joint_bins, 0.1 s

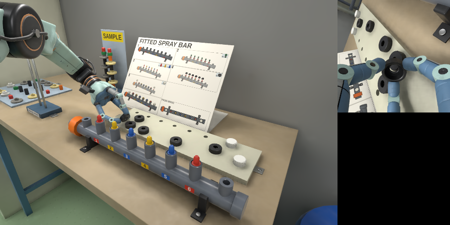R joints -36 74 42 -49 101 -43, 530 193 47, 0 -87 -50, -1 50 -87, 29, tips 0 -22 146, 20 11 146, -20 12 146. Torso joints 287. Base. Camera 118 -289 353, 73 52 -43, 58 -81 1

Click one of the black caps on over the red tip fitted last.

128 129 127 128 128 128 25 128 128 128 128 128 128 128 128 128 128 128 128 128
